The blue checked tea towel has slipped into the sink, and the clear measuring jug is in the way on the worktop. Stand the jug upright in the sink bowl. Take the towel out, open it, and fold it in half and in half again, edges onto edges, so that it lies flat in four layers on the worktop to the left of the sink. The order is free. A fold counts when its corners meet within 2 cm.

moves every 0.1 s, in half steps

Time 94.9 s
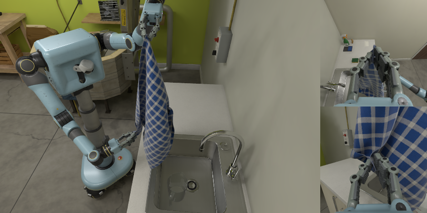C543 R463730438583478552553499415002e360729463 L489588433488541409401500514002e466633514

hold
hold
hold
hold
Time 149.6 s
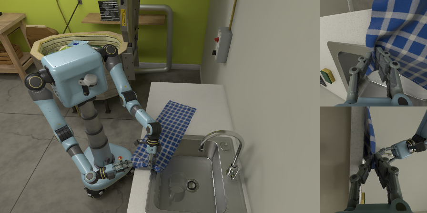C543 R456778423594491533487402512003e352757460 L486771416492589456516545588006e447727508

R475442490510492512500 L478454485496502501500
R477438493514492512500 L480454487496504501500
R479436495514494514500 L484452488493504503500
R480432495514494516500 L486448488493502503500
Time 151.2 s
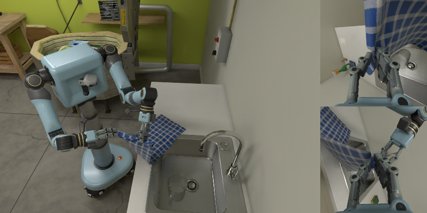C543 R443707423587522545538412471003e352747443 L478711417486578439516563576005e449716503

R493404505510496512500 L494410515488496502500
R495408505508496511500 L496414516488496502500
R501414508506496511500 L501418520488494502500
R506418513505494509500 L508420527488494502500
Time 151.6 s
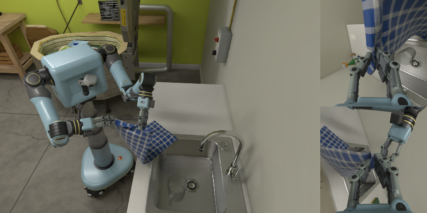C543 R443688424583527549546417468003e360734435 L477692421487571431512570570005e451711503

R514422518505492507500 L517424537488492500500
R521424523505490505500 L522426542490490501500
R525428526504490503500 L528428546490490501500
R527432526504490503500 L529432549488490500500
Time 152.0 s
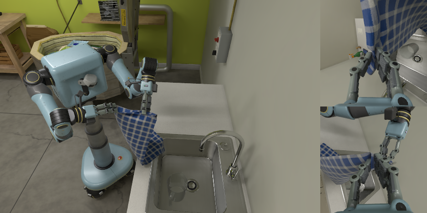C543 R448672429578528556551420469003e370720433 L482676430492565425507576565005e458707505

R525438526502490502500 L530438547488488498500
R523442525502490502500 L527444540490488499500
R519450521500490500500 L521450533490488501500
R516454518500490500500 L518456529492490501500
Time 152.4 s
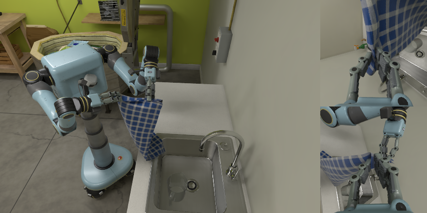C543 R453660434573529563555421473003e378707433 L487665439499559419502581559005e464704509

R516460518500490500500 L516462527492490501500
R516464516500490500500 L516464527492490501500
R514468516500490500500 L517468525494490501500
R512472514500492498500 L513474520494492501500
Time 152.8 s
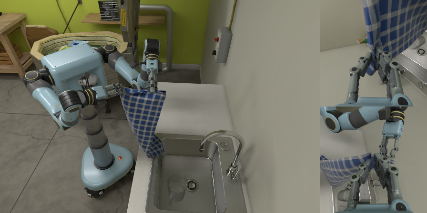C543 R457653438567529568557421477003e382697434 L491657444505555416497584555005e468701512

R507484509500496498500 L508486511
hold
hold
hold
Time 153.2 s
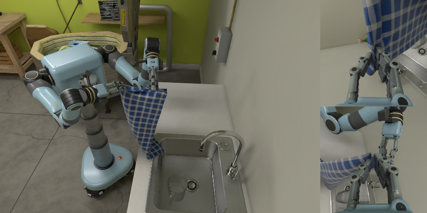C543 R458651438567528569557421478003e383695435 L492656445505554416497584554005e470701513

hold
hold
hold
hold
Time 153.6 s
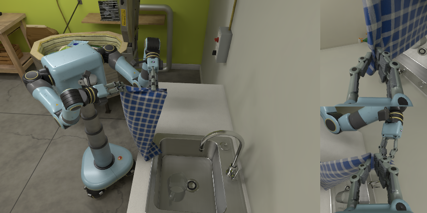C543 R458651438567528569557421478003e382696435 L492656445505554416497584554005e469701513

hold
hold
L500498502
hold
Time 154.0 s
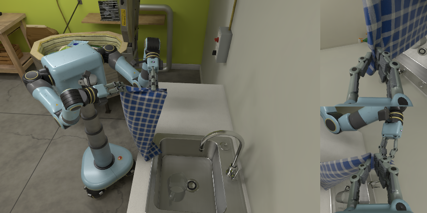C543 R458652438567528569557421478003e382696435 L492656445505554416497584554005e469701513

hold
hold
R499488506500496500500 L500490512498498500500
R502478514500496498500 L502478525494496499500
R505474521499496496500 L506474531492494499500
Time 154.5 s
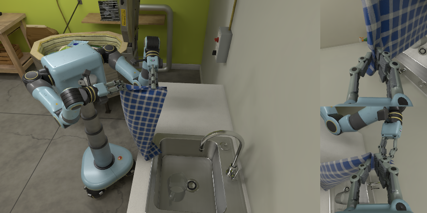C543 R458649439566528570556420478003e383694435 L492654447507552415496585552005e471701514

R505474521499494496500 L506474531492494499500
R506474517500494498500 L504476529492494499500
R504474515500494498500 L504474529492494499500
R504474517499494496500 L504474529492492499500
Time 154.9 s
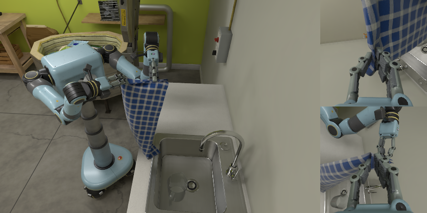C543 R460644443564527573555419481003e385689437 L493649453511547412494588547005e474700517

R503474519499494496500 L504474531492492497500
R503474519501496496500 L504476531492492497500
R505474519501496496500 L504476529494492499500
R506474517501494496500 L504474529494494499500
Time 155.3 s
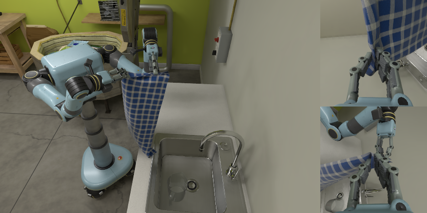C543 R461639447562525575554417484003e386685438 L494644459517542411493591541005e476699520

R504476515499496496500 L504476527492494499500
R501484510499498496500 L501486518
L501494508
hold
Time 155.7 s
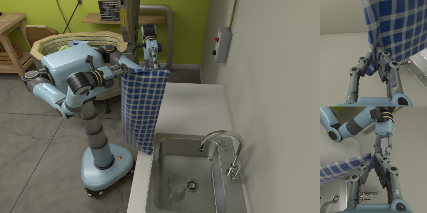C543 R462636450561524576552416485003e387682439 L494641463519539410492592538005e478698522

hold
hold
L500500502
hold
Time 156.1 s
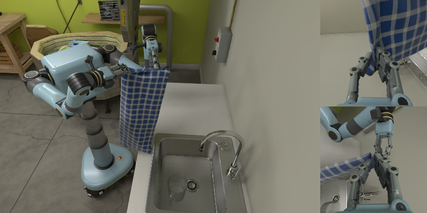C543 R462636449561524576552416485003e387682439 L494641463519539410492592538005e478698522

hold
hold
hold
hold
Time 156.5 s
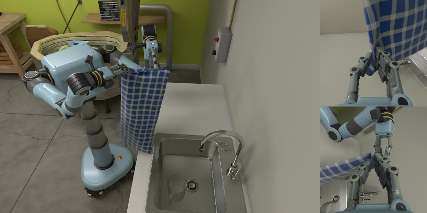C543 R462636449561524576552416485003e387682439 L494641463519539410492592538005e478698522

hold
hold
hold
hold
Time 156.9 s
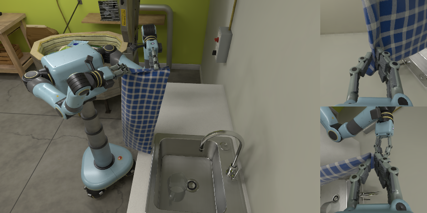C543 R462636449561524576552416485003e387682439 L494641463519539410492592538005e478698522

hold
hold
hold
hold
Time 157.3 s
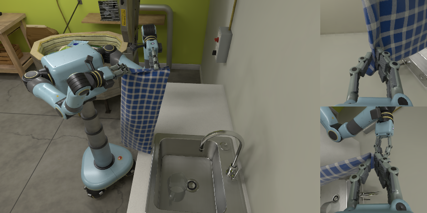C543 R462636449561524576552416485003e387682439 L494641463519539410492592538005e478698522

hold
hold
R497498506500498500500 L501496506
R499500510 L500492512498500500500
R498500514500496500500 L502490514
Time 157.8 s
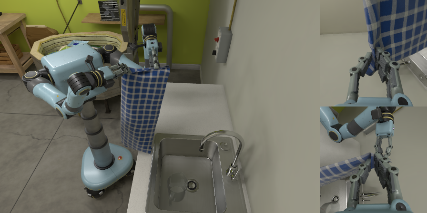C543 R462636450560523576552416485003e387682439 L494640464519538410492592538005e479698523

R498500514 L502490514498502500500
R498500514500496502500 L502490512498502498500
R498500514500496502500 L500490512
R496498514500496500500 L500490514498500500500
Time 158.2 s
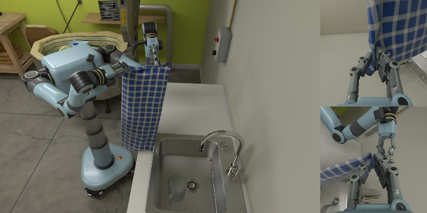C543 R462636453558524578553416487003e388683441 L494638466518537409493593537005e481697525

R496500514500494500500 L500490514496500499500
R498500514 L500490514
R498500512500496500500 L502490512498502500500
R498500512500496500500 L502490512
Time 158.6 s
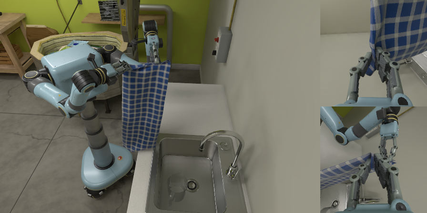C543 R462636456555524580553416488003e389683442 L495636469518536408494593535005e483696528

R498500512500496502500 L500492512498500498500
R497500508 L501494508
hold
hold
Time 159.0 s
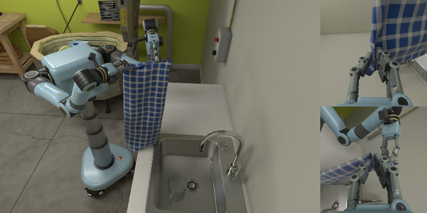C543 R462636458554524581553416489003e390683443 L495635471518535408495594534005e483695529

hold
R498498500 L500500502
hold
hold
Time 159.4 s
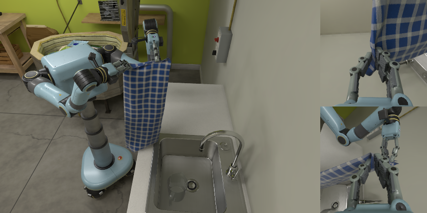C543 R462636458554524581553416489003e390683443 L495635470518535408495594534005e483695529

hold
hold
hold
hold
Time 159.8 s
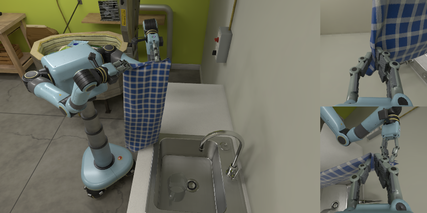C543 R462636458554524581553416489003e390683443 L495635470518535408495594534005e483695529

hold
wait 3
R498498500 L500496502
R498486502500500498500 L500486502498502500500
R497474504 L499474504
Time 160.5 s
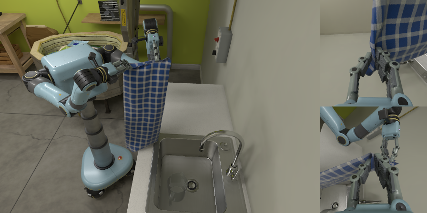C543 R462635458554523581553416489003e390682443 L495634470517534408495594534005e484695529

R497470506 L501470508498504502500
R497472510 L501472510496504501500
R498476512 L503476510
R498482512500498500500 L503482510498502500500
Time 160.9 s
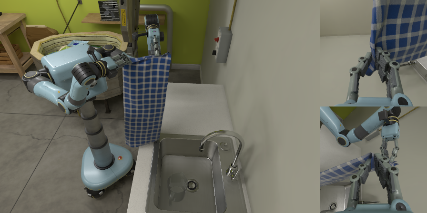C543 R462630460554523581553416489003e390677443 L495628472515533407495594532005e485690530

R498486512 L500486512498504500500
R498488516500496500500 L500490514500504500500
R497492520500494500500 L501492518500504500500
R497494524500494500500 L501492520500504500500
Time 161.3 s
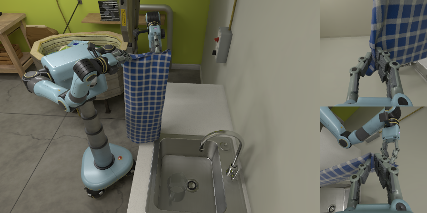C543 R462627463552523582553416490003e391675444 L495626475512533406496595532005e486688533

R496494526498494502500 L501494522500504498500
R496494528498492502500 L500496526
R497496532500492502500 L500496528500502498500
R497498532500492502500 L502496529
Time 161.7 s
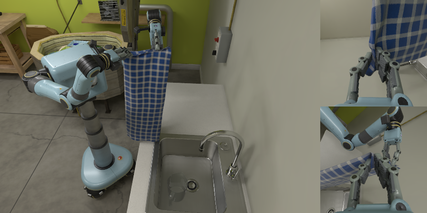C543 R462626469548524584554416493003e392674447 L495625480510533406498594533005e489687538

R497498520 L501498518500502500500
hold
hold
hold
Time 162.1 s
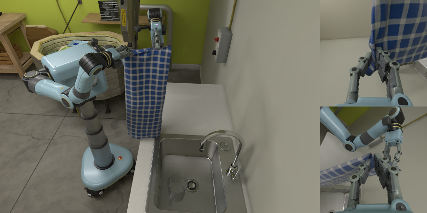C543 R462626472546524585554416495003e393674448 L495625482509533406498594533005e490687540

hold
hold
hold
hold
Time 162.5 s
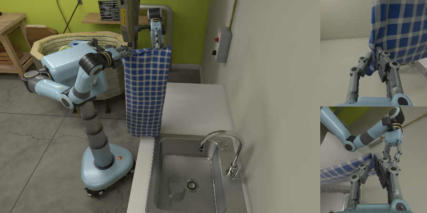C543 R462626472546524585554416495003e393674448 L495625482509533406498594533005e490687540

hold
hold
hold
hold
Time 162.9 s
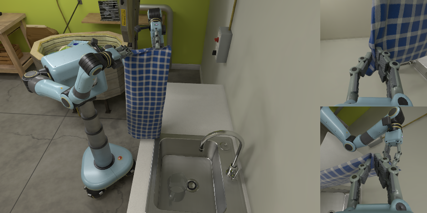C543 R462626472546524585554416495003e393674448 L495625482509533406498594533005e490687540

hold
hold
hold
hold
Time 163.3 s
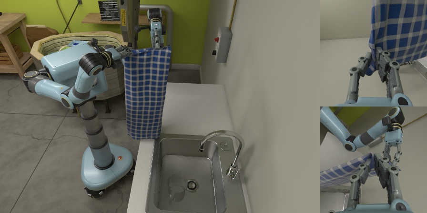C543 R462626472546524585554416495003e393674448 L495625482509533406498594533005e490687540

hold
hold
hold
hold
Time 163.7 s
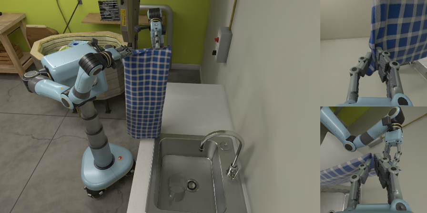C543 R462626472546524585554416495003e393674448 L495625482509533406498594533005e490687540

hold
hold
hold
hold
hold
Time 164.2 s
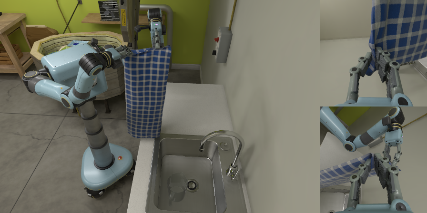C543 R462626472546524585554416495003e393674448 L495625482509533406498594533005e490687540

hold
hold
hold
hold
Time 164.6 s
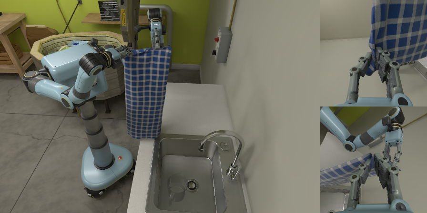C543 R462626472546524585554416495003e393674448 L495625482509533406498594533005e490687540

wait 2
R502500500 L506500503
R506502503500498500500 L509500505
R508504503 L511500508
R508504503502498500500 L511500510
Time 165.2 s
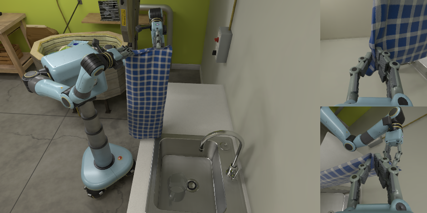C543 R464627472546524586554416495003e393674449 L497625483509533406498594533005e490687541

R506502503 L509500507
R506502503500498500500 L509500507
R506504501500496498500 L509500507500498500500
R508504501 L511500508
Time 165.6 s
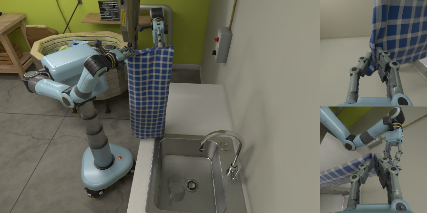C543 R466628473544523587554416495003e394673450 L498625485510533406498594533005e491687543

R508504501502498500500 L511500508
R508504503504498501500 L511500508
R506504503 L509500509500498502500
R506504501502498500500 L509500507
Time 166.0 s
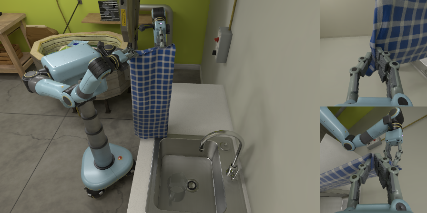C543 R468629473543521588554416493003e394673450 L500626486510533406497594533005e492687545

hold
R498500500500498500500 L504500503
hold
hold
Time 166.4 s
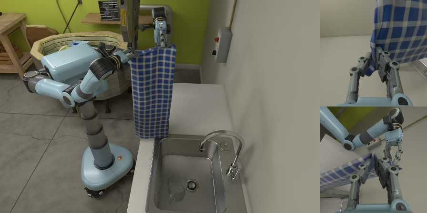C543 R469629474543520588554416493003e394673451 L501626486510533406496594533005e492687546

L502498502
hold
hold
hold
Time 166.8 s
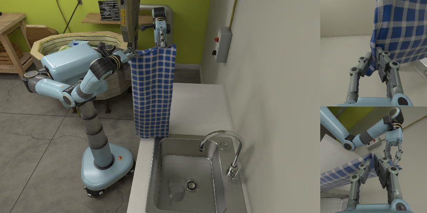C543 R469629474543520588554416493003e394673451 L501626486510533406496594533005e492687546

hold
hold
hold
hold
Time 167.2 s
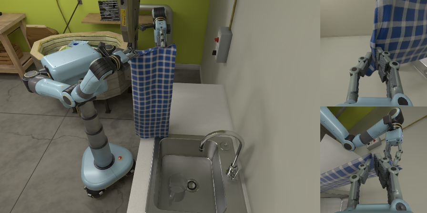C543 R469629474543520588554416493003e394673451 L501626486510533406496594533005e492687546

hold
hold
R496508497 L500508500
R496516497 L500516498502498498500
R497522495500498502500 L503520496504498499500
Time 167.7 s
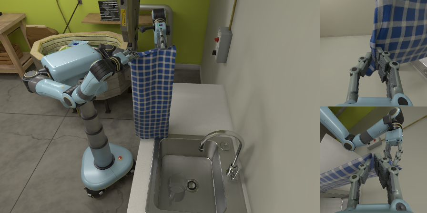C543 R469631473543520588554416493003e394675451 L501628486511534407497594534005e492688546

R497522492 L501522494504498499500
R496524483500500502500 L500524488504498499500
R493526477500504502500 L497526477
R493530467498506502500 L497528465504500501500
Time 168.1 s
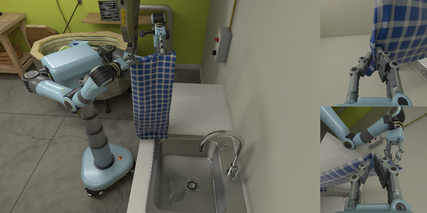C543 R469637470544521587554416492003e394679450 L501633482512536407497593536005e491692544

R492532458498506502500 L496532457
R491532452498508502500 L495534451502502500500
R489534448498510502500 L495534449502502500500
R490538444497512504500 L496536445
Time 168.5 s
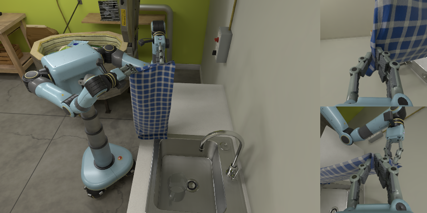C543 R467644459550522584555417490003e392685445 L500641471510538408497592538005e487697536

R491540440499514504500 L494540441504502503500
R489544438499514504500 L493544436
R489546438497514504500 L493546436504502501500
R489548436497514504500 L493550436504502501500
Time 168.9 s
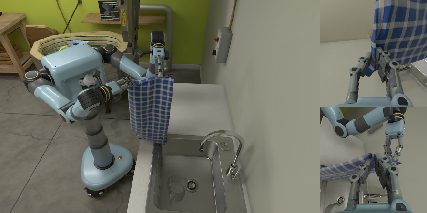C543 R466654446558524578555418485003e388692440 L499650457508541409497591541005e481703527

R489552436497516504500 L493552436504500503500
R487554435499516504500 L491554434504500503500
R487556434499516506500 L491554434
R487558434499516506500 L491556434504500503500
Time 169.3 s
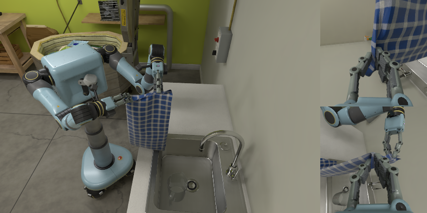C543 R464665433566526571555419479003e383699436 L497662443506543410495590543005e472710519

R487560434499518506500 L492560432504500503500
R488562432499520506500 L492562432504500501500
R487562434499518506500 L491562434504500501500
R489560438499518506500 L493560438504500501500
